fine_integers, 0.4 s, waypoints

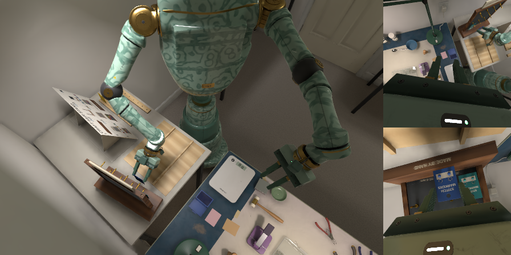R 450 -368 101, 64 -50 -59, 61 79 -1, 55. L 643 98 482, 14 -57 -81, -97 -23 0, 30. Base. Camera 817 -158 1156, -50 6 -87, 12 99 0
45003,-36800,10132,7088,21087,-3722,5469,64339,9804,48221,20952,-16571,6803,2959,0,0,0

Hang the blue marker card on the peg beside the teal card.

46167,-37722,9768,6998,21054,-3589,5330,64275,9785,48255,20943,-16570,6806,2958,0,-5,4
